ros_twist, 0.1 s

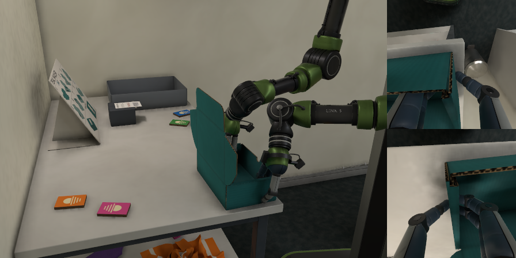R 503 -53 837, 23 13 -97, -25 96 7, 3, tips 0 -9 146, 12 12 144, -12 12 144. L 419 168 822, 25 1 -97, -2 100 0, 5, tips 0 14 145, 12 -10 145, -12 -6 144. Base. Camera 681 1014 1375, -7 -92 -38, -100 8 0

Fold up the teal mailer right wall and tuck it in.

right_twist: {linear: {x: 0.003, y: -0.003, z: 0.021}, angular: {x: 0.00, y: 0.00, z: 0.00}}
right_gripper: {position: 0.000}
right_thumb: {thumb_x: 0.000, thumb_y: 0.000, thumb_z: 0.000}
right_index: {index_x: 0.000, index_y: 0.000, index_z: 0.000}
right_middle: {middle_x: 0.000, middle_y: 0.000, middle_z: 0.000}
left_twist: {linear: {x: 0.014, y: 0.006, z: 0.058}, angular: {x: 0.00, y: 0.00, z: 0.00}}
left_gripper: {position: 0.009}
left_thumb: {thumb_x: 0.000, thumb_y: 0.016, thumb_z: 0.002}
left_index: {index_x: 0.000, index_y: -0.012, index_z: 0.002}
left_middle: {middle_x: 0.000, middle_y: -0.016, middle_z: 0.001}
cmd_vel: {linear: {x: 0.000, y: 0.000}, angular: {z: 0.00}}
